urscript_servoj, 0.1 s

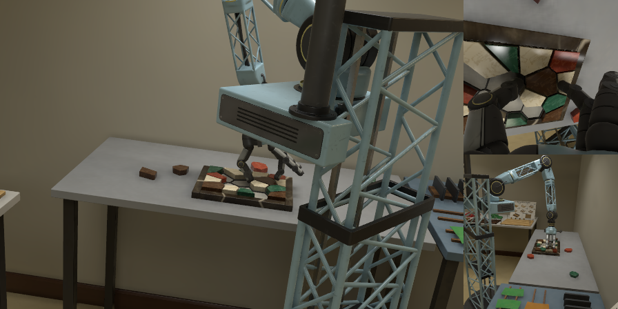R joints 7 61 -21 121 52 9 64, 459 -263 50, -16 -16 -97, -68 -70 22, 67, tips 0 -46 176, 30 119 162, 0 44 178, -30 121 160. Torso joints 733. Base. Camera -647 968 681, 68 -66 -33, -67 -74 11
servoj([0.1156, 1.0701, -0.3714, 2.1155, 0.9161, 0.1572, 1.1107])
rq_move(142)
set_thumb([0.000, -0.046, 0.176])
set_index([0.030, 0.119, 0.162])
set_middle([0.000, 0.044, 0.178])
set_ring([-0.030, 0.121, 0.160])
set_torso([0.733])
set_base([0.000, 0.000, 0.0000])

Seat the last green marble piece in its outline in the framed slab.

servoj([0.1067, 1.0589, -0.3826, 2.1223, 0.9126, 0.1672, 1.1134])
rq_move(141)
set_thumb([0.000, -0.047, 0.176])
set_index([0.030, 0.124, 0.157])
set_middle([0.000, 0.045, 0.178])
set_ring([-0.030, 0.124, 0.158])
set_base([0.000, 0.000, 0.0004])
